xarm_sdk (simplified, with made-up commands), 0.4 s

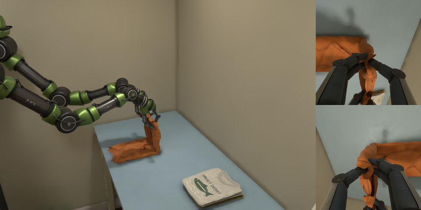R 779 -65 986, 24 0 -97, -97 -1 -24, 0, tips 0 -6 141, 12 7 143, -12 7 143. L 777 72 989, 25 0 -97, 97 1 25, 0, tips 0 7 141, 12 -9 144, -12 -9 144. Base. Camera 347 -1366 1693, 31 87 -39, 94 -35 -3
right.set_servo_cartesian([778.7, -64.6, 985.6, -166.3, -0.1, -89.7])
right.set_gripper_position(0)
right.move_thumb(0.0, -5.7, 141.1)
right.move_index(11.5, 7.0, 143.4)
right.move_middle(-11.5, 6.7, 143.5)
left.set_servo_cartesian([777.1, 72.3, 988.6, 165.7, 0.1, 90.4])
left.set_gripper_position(0)
left.move_thumb(0.0, 7.2, 141.3)
left.move_index(11.5, -8.6, 144.5)
left.move_middle(-11.5, -9.0, 144.4)
base.move(0.0, 0.0, 0.0)

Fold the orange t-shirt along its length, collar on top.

right.set_servo_cartesian([797.6, -65.1, 985.7, -166.2, -0.1, -89.7])
right.move_thumb(0.0, 11.3, 131.5)
right.move_index(11.5, -6.0, 137.2)
right.move_middle(-11.5, -7.2, 136.6)
left.set_servo_cartesian([796.5, 72.6, 988.6, 165.6, 0.1, 90.5])
left.move_thumb(0.0, -10.1, 131.5)
left.move_index(11.5, 6.4, 137.0)
left.move_middle(-11.5, 6.0, 136.9)
base.move(-15.6, 0.2, 0.0)
